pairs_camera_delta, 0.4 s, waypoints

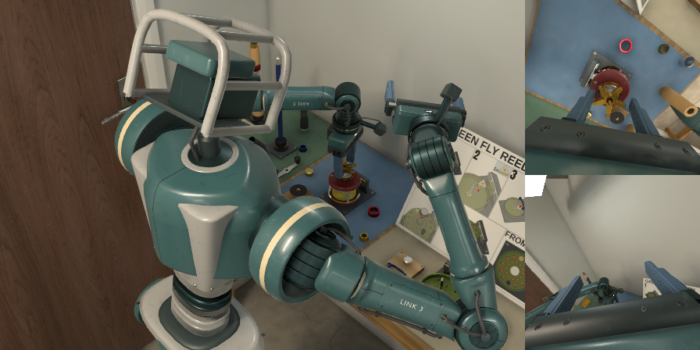R 296 -153 1357, 10 -60 80, 99 14 -2, 110. L 211 -24 1882, 4 76 64, -50 57 -65, 62. Base. Camera 1336, -4 -76 -65

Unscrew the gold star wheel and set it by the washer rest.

R: position x=+0 y=+0 z=+0 | L: position x=+0 y=+0 z=+0 rotation rx=+0.0 ry=+0.0 rz=+0.0 grip=-45 | base forward=+0 left=+0 turn_left=+0.0
